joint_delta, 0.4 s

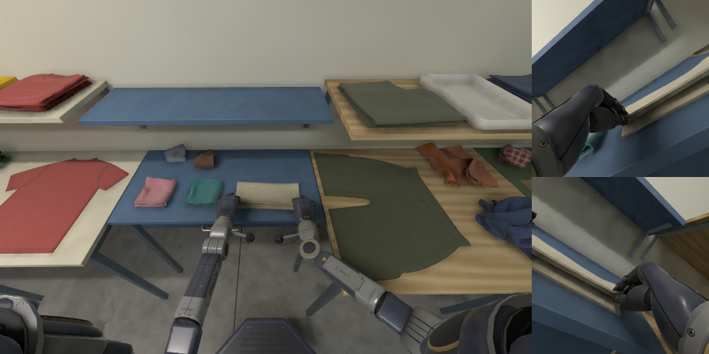R joints 62 24 -110 75 -79 -40 118, 565 -122 831, 71 5 -71, 71 -3 71, 0, tips 15 42 125, 23 55 127, 2 50 125, -12 47 122, -28 49 110. L joints -92 5 87 73 0 9 -2, 576 117 831, 70 -9 -71, -71 3 -71, 0, tips 15 -44 125, 22 -55 127, 2 -49 126, -12 -47 122, -28 -49 109. Torso joints 642. Base. Head 0 48. Camera 111 -1 1502, 67 0 -75, 0 -100 0

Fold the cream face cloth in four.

R508500490503499498500500t505540477i497474487m503489494r500500500l500500500 L434499566506507499494500t506457476i497525488m504512493r500500500l500499500 B500500500 E500501
